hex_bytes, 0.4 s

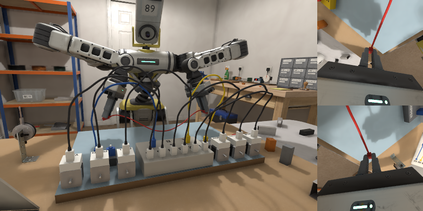R -190 178 600, -32 92 -23, -8 -26 -96, 11. L 216 179 737, 38 92 0, -63 26 73, 11. Base. Camera 285, 1 22 97, 100 -3 0

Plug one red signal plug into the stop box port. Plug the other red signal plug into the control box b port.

94E8E275A7C2A20AF4FFF84F6C37B4835A0651EFFF800800800
